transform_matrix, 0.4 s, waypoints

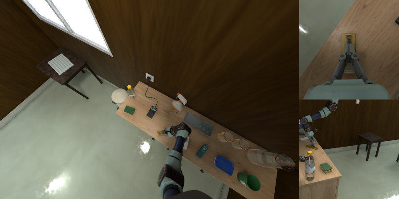R 263 -144 842, 8 49 -87, 99 -14 1, 0. Base. Camera 254 -16 1747, 35 -10 -93, -28 -96 0
matrix: 0.112 0.990 0.080 0.263 0.862 -0.137 0.487 -0.144 0.494 0.014 -0.870 0.842; gripper: 0.000
base: 0.000 0.000 0.000

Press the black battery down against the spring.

matrix: 0.116 0.991 0.073 0.258 0.860 -0.137 0.492 -0.135 0.497 0.006 -0.868 0.829
